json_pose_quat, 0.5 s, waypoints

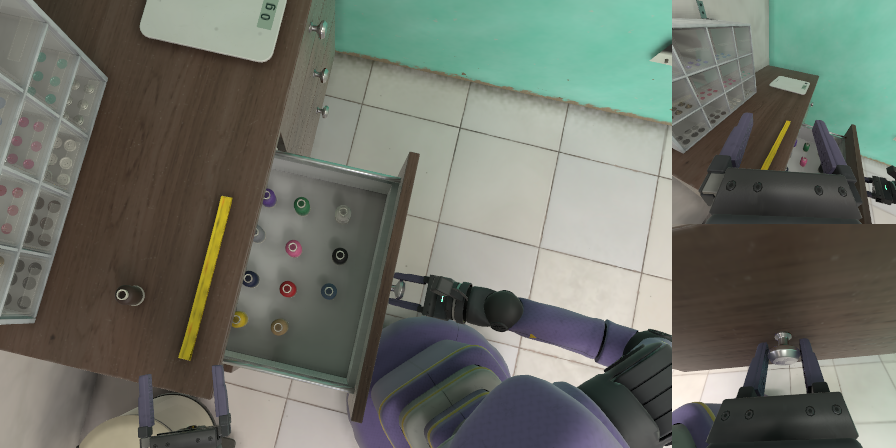R 302 -24 69, 65 65 -39, 71 -71 0, 34. L 356 274 430, 91 -41 -7, -42 -91 -5, 68. Camera 333 92 1098, 12 -8 -99, -53 -85 0
{"right": {"position": [0.302, -0.024, 0.069], "rotation": [0.211, -0.771, -0.319, -0.510], "gripper": 0.034}, "left": {"position": [0.356, 0.274, 0.430], "rotation": [0.127, 0.711, -0.173, 0.670], "gripper": 0.068}}

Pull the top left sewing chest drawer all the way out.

{"right": {"position": [0.251, -0.073, 0.069], "rotation": [0.211, -0.771, -0.320, -0.509], "gripper": 0.000}, "left": {"position": [0.355, 0.273, 0.430], "rotation": [0.126, 0.711, -0.173, 0.670]}}
